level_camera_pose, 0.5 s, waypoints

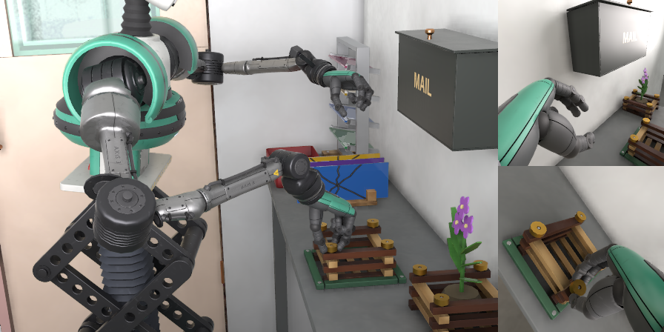R 141 555 1241, 0 100 0, 86 0 50, 18, tips 15 31 124, 24 63 125, 6 64 126, -10 40 57, -22 40 52. L 237 350 1588, 6 71 -71, -83 43 36, 32, tips 15 -23 124, 24 -71 125, 6 -70 125, -10 -40 66, -21 -39 59. Base. Camera 641, -1 29 96, 100 4 0
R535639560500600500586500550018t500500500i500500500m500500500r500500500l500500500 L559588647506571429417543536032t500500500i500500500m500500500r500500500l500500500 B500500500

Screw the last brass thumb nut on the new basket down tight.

R535639560500600500589500454004t501509498i499494498m500493497r500502499l500501499 Ll501500499
